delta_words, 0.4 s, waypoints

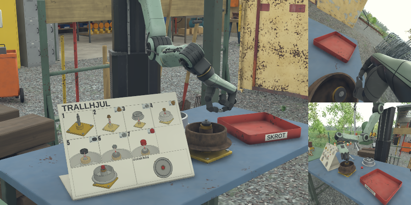R 252 444 1544, 2 100 2, 97 -3 24, 5, tips 23 38 128, 25 71 130, 8 54 76, -14 52 67. Base. Camera 614, 0 25 97, 100 0 0

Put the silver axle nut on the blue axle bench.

R right 64 down 24 away 10 tipnear 1 cw 32 close 5t501509496i501491495m500499501r500499500 B501500500
